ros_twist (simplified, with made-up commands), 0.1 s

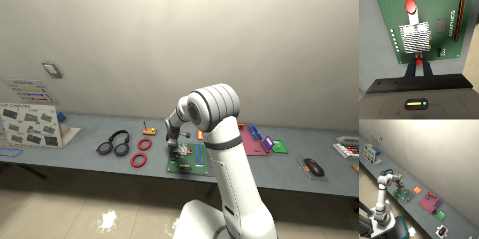R 399 402 66, 0 1 -100, -96 -28 0, 17. Head 24 43. Camera 0 184 735, 67 30 -68, 41 -91 0

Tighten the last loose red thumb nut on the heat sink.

twist: {linear: {x: 0.000, y: 0.000, z: 0.000}, angular: {x: 0.00, y: 0.00, z: 0.00}}
gripper: {position: 0.000}
head: {pan: 0.00, tilt: 0.00}
